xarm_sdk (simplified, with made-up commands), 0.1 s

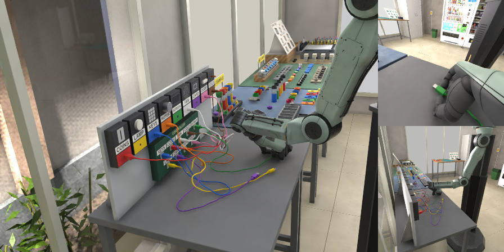R 92 -445 848, -29 -37 -88, -80 61 0, 15, tips 23 32 129, 23 80 130, 8 52 90, -13 49 79. Base. Camera 825 767 1550, -26 -89 -36, -95 31 -8
arm.set_servo_cartesian([92.3, -445.3, 848.3, 179.9, -28.0, -127.2])
arm.set_gripper_position(111)
arm.move_thumb(22.5, 32.1, 128.5)
arm.move_index(23.2, 80.3, 130.3)
arm.move_middle(8.2, 52.2, 89.5)
arm.move_ring(-13.4, 48.8, 79.4)
base.move(0.0, 0.0, 0.0)

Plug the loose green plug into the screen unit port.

arm.set_servo_cartesian([92.3, -445.4, 847.1, 179.8, -27.9, -127.2])
arm.set_gripper_position(75)
arm.move_thumb(22.0, 36.1, 128.5)
arm.move_index(23.2, 76.4, 130.3)
arm.move_middle(8.2, 52.2, 89.7)
arm.move_ring(-13.4, 48.9, 78.8)
